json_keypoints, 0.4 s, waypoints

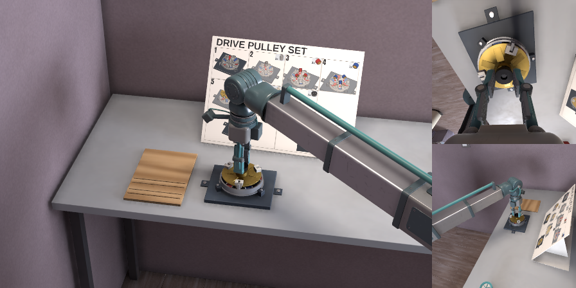R 696 -476 82, 0 0 -100, -17 -99 0, 31. Base. Camera 457 972 1185, 17 -80 -58, -98 -20 0
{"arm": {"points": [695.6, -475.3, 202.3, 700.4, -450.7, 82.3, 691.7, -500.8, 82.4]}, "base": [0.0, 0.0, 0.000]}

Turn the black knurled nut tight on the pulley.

{"arm": {"points": [695.6, -476.1, 201.8, 705.4, -473.1, 81.8, 686.1, -478.3, 81.7]}, "base": [0.3, 0.0, 0.000]}
